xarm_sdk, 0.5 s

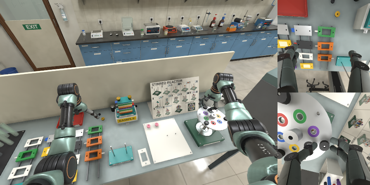R 539 -582 189, 0 1 -100, 92 40 0, 32, tips 0 -25 145, 12 24 147, -12 23 146. L 603 217 203, 0 0 -100, 0 -100 0, 126, tips 0 75 145, 12 -74 147, -12 -74 147. Base. Head -12 42. Camera 137 -20 795, 72 -16 -67, -21 -98 0
right.set_servo_cartesian([538.7, -582.1, 189.0, 179.8, -0.3, 113.6])
right.set_gripper_position(214)
right.move_thumb(0.0, -25.1, 145.1)
right.move_index(11.5, 24.2, 146.5)
right.move_middle(-11.5, 23.4, 146.3)
left.set_servo_cartesian([603.0, 217.4, 202.6, 179.9, -0.2, 0.0])
left.set_gripper_position(850)
left.move_thumb(0.0, 75.1, 145.4)
left.move_index(11.5, -74.1, 146.5)
left.move_middle(-11.5, -74.1, 146.5)
base.move(0.0, 0.0, 0.0)
head.move(-12.4, 42.2)

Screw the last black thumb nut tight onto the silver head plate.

right.set_servo_cartesian([540.8, -583.5, 188.8, 179.5, 0.0, 180.7])
right.set_gripper_position(210)
right.move_thumb(0.0, -25.2, 145.1)
right.move_index(11.5, 23.6, 146.3)
right.move_middle(-11.5, 23.4, 146.2)
left.set_servo_cartesian([603.2, 217.4, 202.6, 179.9, -0.2, 0.0])
base.move(0.0, 0.1, 0.0)
